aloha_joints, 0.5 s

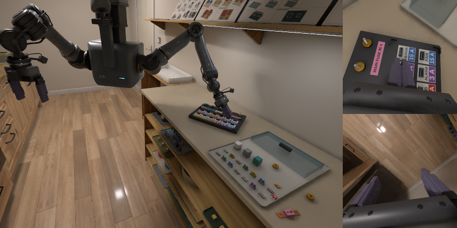R joints 136 5 -132 70 -75 54 145, 566 -112 279, 0 0 -100, 0 100 0, 94. L joints 34 139 -100 119 -2 -16 -42, 95 767 58, 28 59 -76, 90 -43 0, 4. Torso joints 601. Base. Camera 1123 503 572, -88 -9 -47, -13 99 5
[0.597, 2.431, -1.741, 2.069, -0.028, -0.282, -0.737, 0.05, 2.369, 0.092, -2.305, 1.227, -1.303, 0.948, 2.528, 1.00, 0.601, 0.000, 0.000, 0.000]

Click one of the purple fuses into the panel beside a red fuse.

[0.599, 2.409, -1.750, 2.058, -0.028, -0.287, -0.739, 0.00, 2.371, 0.091, -2.307, 1.226, -1.305, 0.952, 2.525, 1.00, 0.600, 0.000, 0.000, 0.000]
